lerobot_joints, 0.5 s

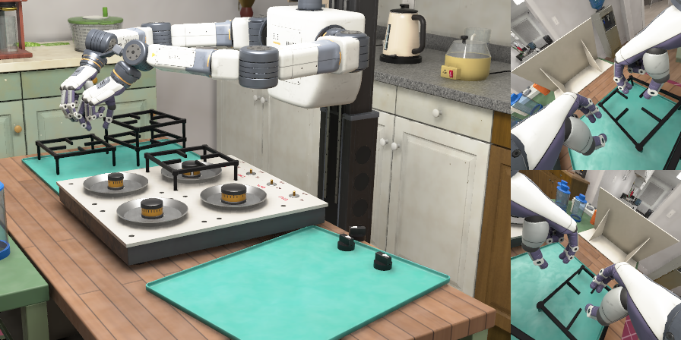R joints 85 37 -82 78 75 -54 31, 702 -145 137, 0 18 -98, 96 27 5, 29, tips 15 25 124, 24 69 125, 6 69 125, -10 41 66, -22 39 59. L joints 89 15 -88 71 67 -56 51, 700 -29 138, 0 -18 -98, -97 24 -4, 29, tips 15 -25 125, 24 -69 125, 6 -69 125, -10 -40 66, -22 -39 60. Torso joints 642. Base. Camera 1359 1857 628, -50 -82 -30, -86 52 1
{"right_j1.pos": 85.1, "right_j2.pos": 37.4, "right_j3.pos": -82.2, "right_j4.pos": 78.4, "right_j5.pos": 75.2, "right_j6.pos": -54.4, "right_j7.pos": 30.9, "right_grip.pos": 30, "right_thumb_x.pos": 14.9, "right_thumb_y.pos": 24.7, "right_thumb_z.pos": 124.3, "right_index_x.pos": 23.6, "right_index_y.pos": 68.7, "right_index_z.pos": 125.5, "right_middle_x.pos": 6.4, "right_middle_y.pos": 69.0, "right_middle_z.pos": 125.4, "right_ring_x.pos": -9.7, "right_ring_y.pos": 40.7, "right_ring_z.pos": 65.8, "right_little_x.pos": -21.6, "right_little_y.pos": 39.4, "right_little_z.pos": 59.3, "left_j1.pos": 88.9, "left_j2.pos": 15.5, "left_j3.pos": -88.1, "left_j4.pos": 70.5, "left_j5.pos": 66.7, "left_j6.pos": -56.3, "left_j7.pos": 50.8, "left_grip.pos": 30, "left_thumb_x.pos": 15.2, "left_thumb_y.pos": -24.8, "left_thumb_z.pos": 124.6, "left_index_x.pos": 23.9, "left_index_y.pos": -69.0, "left_index_z.pos": 125.0, "left_middle_x.pos": 6.0, "left_middle_y.pos": -68.6, "left_middle_z.pos": 125.2, "left_ring_x.pos": -9.9, "left_ring_y.pos": -40.0, "left_ring_z.pos": 66.0, "left_little_x.pos": -21.5, "left_little_y.pos": -39.0, "left_little_z.pos": 59.9, "t1.pos": 642.4, "forward.pos": 0.0, "left.pos": 0.0, "turn_left.pos": 0.0}

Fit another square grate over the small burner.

{"right_j1.pos": 79.4, "right_j2.pos": 39.3, "right_j3.pos": -80.3, "right_j4.pos": 69.4, "right_j5.pos": 80.8, "right_j6.pos": -49.2, "right_j7.pos": 16.4, "right_grip.pos": 30, "right_thumb_x.pos": 14.8, "right_thumb_y.pos": 24.8, "right_thumb_z.pos": 124.3, "right_index_x.pos": 23.6, "right_index_y.pos": 68.9, "right_index_z.pos": 125.5, "right_middle_x.pos": 6.3, "right_middle_y.pos": 68.9, "right_middle_z.pos": 125.4, "right_ring_x.pos": -9.8, "right_ring_y.pos": 40.7, "right_ring_z.pos": 66.0, "right_little_x.pos": -21.3, "right_little_y.pos": 39.3, "right_little_z.pos": 58.7, "left_j1.pos": 84.5, "left_j2.pos": 3.0, "left_j3.pos": -89.3, "left_j4.pos": 55.0, "left_j5.pos": 63.5, "left_j6.pos": -51.8, "left_j7.pos": 50.1, "left_grip.pos": 30, "left_thumb_x.pos": 15.4, "left_thumb_y.pos": -24.8, "left_thumb_z.pos": 124.7, "left_index_x.pos": 23.9, "left_index_y.pos": -69.1, "left_index_z.pos": 125.1, "left_middle_x.pos": 6.0, "left_middle_y.pos": -68.7, "left_middle_z.pos": 125.2, "left_ring_x.pos": -9.9, "left_ring_y.pos": -39.9, "left_ring_z.pos": 65.7, "left_little_x.pos": -21.7, "left_little_y.pos": -39.1, "left_little_z.pos": 59.7, "t1.pos": 642.2, "forward.pos": 0.0, "left.pos": -0.2, "turn_left.pos": 0.0}
